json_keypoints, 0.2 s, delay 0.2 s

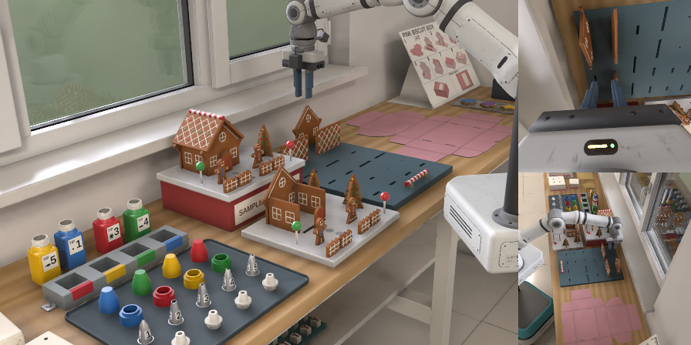R 560 480 199, 0 0 -100, -69 -72 0, 24. Base. Camera -1150 702 639, 93 -5 -36, -7 -100 -4
{"arm": {"points": [561.0, 479.6, 319.0, 575.7, 495.5, 198.9, 545.2, 463.7, 199.0]}, "base": [0.0, 0.0, 0.000]}

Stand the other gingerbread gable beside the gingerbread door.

{"arm": {"points": [631.6, 462.1, 291.6, 647.3, 477.4, 171.6, 616.6, 445.9, 171.7]}, "base": [-0.2, 0.0, 0.000]}
